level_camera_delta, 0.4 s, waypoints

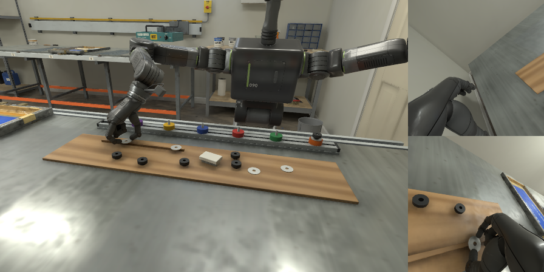R -238 333 655, 0 100 0, -78 0 -62, 14, tips 18 26 107, 18 66 108, 6 45 63, -10 42 56, -22 42 51. L 562 4 581, 0 100 0, 20 0 98, 96, tips 15 12 123, 21 -106 124, 4 -106 125, -13 -107 122, -28 -104 102. Base. Camera 337, 1 42 91, 100 -2 0

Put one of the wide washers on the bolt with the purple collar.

R501459501500500500486t500508497i501491497m500500500r499502499l501500501 L500500500 B500500500
